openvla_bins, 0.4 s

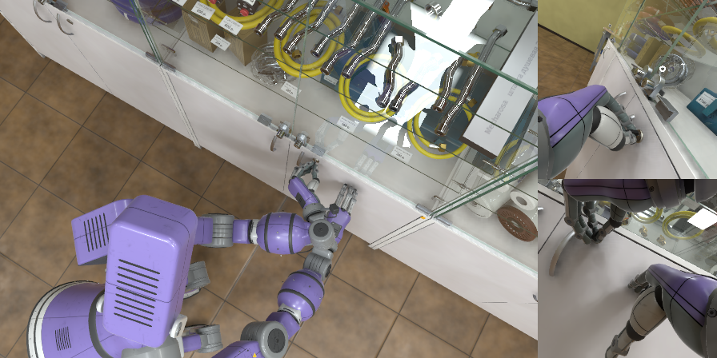R 214 69 1502, 24 -54 81, 38 -72 -59, 96, tips 15 -12 123, 21 106 124, 3 107 125, -12 106 121. L 125 -37 1419, 37 -70 61, 91 42 -8, 0, tips 14 -37 124, 22 -50 124, 4 -52 124, -13 -48 121. Camera 1678, 0 -24 -97

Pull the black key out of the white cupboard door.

128 128 128 128 128 128 255 128 128 128 128 128 128 129 127 129 128 128 128 132 130 127 128 128 128 0 128 128 128 128 128 128 128 128 128 128 128 128
